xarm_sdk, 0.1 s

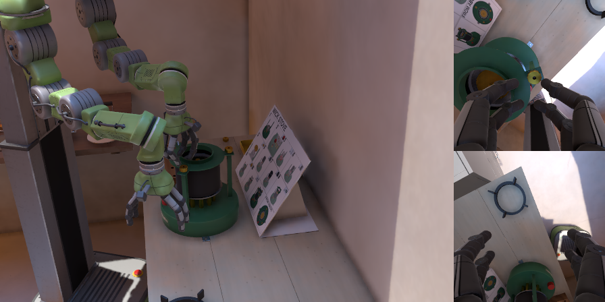R 551 -482 248, 0 0 -100, -100 -5 0, 119, tips 19 -67 146, 18 68 147, -18 67 147, -18 -68 147. L 509 -191 266, 1 0 -100, -45 -89 0, 33, tips 20 25 146, 18 -24 146, -18 -16 144, -18 16 144. Base. Camera 1012 -1473 1034, -23 84 -48, 97 25 -2
right.set_servo_cartesian([550.7, -481.8, 247.8, -179.9, 0.0, -87.2])
right.set_gripper_position(802)
right.move_thumb(18.8, -67.3, 146.4)
right.move_index(18.4, 67.7, 146.6)
right.move_middle(-18.4, 67.3, 146.5)
right.move_ring(-18.4, -67.8, 146.8)
left.set_servo_cartesian([509.1, -190.7, 265.7, 180.0, -0.5, -26.8])
left.set_gripper_position(224)
left.move_thumb(19.6, 25.0, 146.0)
left.move_index(18.4, -24.2, 146.3)
left.move_middle(-18.4, -15.7, 144.3)
left.move_ring(-18.4, 15.5, 144.3)
base.move(0.0, 0.0, 0.0)

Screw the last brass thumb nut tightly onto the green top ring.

right.set_servo_cartesian([550.6, -481.5, 248.3, -179.8, 0.0, -87.2])
right.set_gripper_position(803)
right.move_index(18.4, 67.9, 146.5)
right.move_middle(-18.4, 66.9, 146.7)
right.move_ring(-18.4, -67.4, 147.5)
left.set_servo_cartesian([507.3, -151.3, 274.7, 180.0, -0.4, -16.3])
left.set_gripper_position(272)
left.move_thumb(18.9, 28.2, 146.5)
left.move_index(18.4, -28.1, 146.8)
left.move_middle(-18.4, -26.3, 146.5)
left.move_ring(-18.4, 26.6, 146.5)
base.move(0.0, -0.1, 0.0)
